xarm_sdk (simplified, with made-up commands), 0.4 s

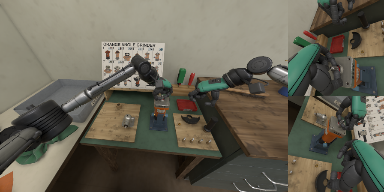R 478 -258 203, 1 0 -100, 43 90 1, 20, tips 16 22 106, 17 71 108, 6 44 74, -10 40 66, -21 39 60. L 521 -91 195, 4 -1 -100, -41 91 -3, 5, tips 18 -32 107, 18 -59 108, 6 -45 65, -10 -42 58, -22 -41 53. Base. Head 0 31. Camera 152 0 520, 77 0 -64, 0 -100 0
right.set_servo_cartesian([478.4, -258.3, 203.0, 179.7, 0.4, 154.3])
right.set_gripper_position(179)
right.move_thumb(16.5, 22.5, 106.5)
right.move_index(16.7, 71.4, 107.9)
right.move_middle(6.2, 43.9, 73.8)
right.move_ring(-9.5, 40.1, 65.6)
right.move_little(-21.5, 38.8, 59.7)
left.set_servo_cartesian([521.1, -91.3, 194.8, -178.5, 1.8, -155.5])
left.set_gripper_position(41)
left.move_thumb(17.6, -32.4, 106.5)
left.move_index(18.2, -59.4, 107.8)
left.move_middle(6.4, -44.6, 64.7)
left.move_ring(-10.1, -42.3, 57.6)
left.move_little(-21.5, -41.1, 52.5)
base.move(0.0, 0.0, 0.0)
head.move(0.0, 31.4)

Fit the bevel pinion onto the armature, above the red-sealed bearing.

right.set_servo_cartesian([478.6, -258.2, 202.9, 179.6, 0.4, 154.2])
right.set_gripper_position(180)
right.move_index(17.1, 71.9, 107.9)
right.move_middle(6.2, 43.9, 73.9)
right.move_ring(-9.5, 40.0, 65.7)
right.move_little(-21.3, 38.8, 59.8)
left.set_servo_cartesian([521.3, -91.2, 193.4, -178.5, 1.8, -155.4])
left.set_gripper_position(75)
left.move_thumb(17.6, -29.3, 107.4)
left.move_index(18.3, -61.5, 107.8)
left.move_middle(6.5, -44.6, 65.1)
left.move_ring(-10.2, -42.5, 57.3)
left.move_little(-20.9, -40.6, 53.1)
base.move(0.1, 0.1, 0.0)
